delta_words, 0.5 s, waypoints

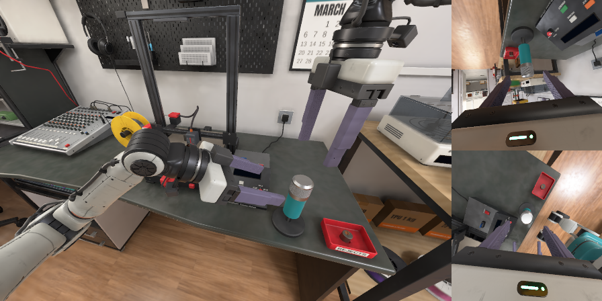R 199 177 283, 0 100 0, 9 0 -100, 90. L 96 262 258, 85 48 21, -24 0 97, 90. Base. Camera 1201, 0 55 83, 100 0 0

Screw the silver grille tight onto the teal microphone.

done
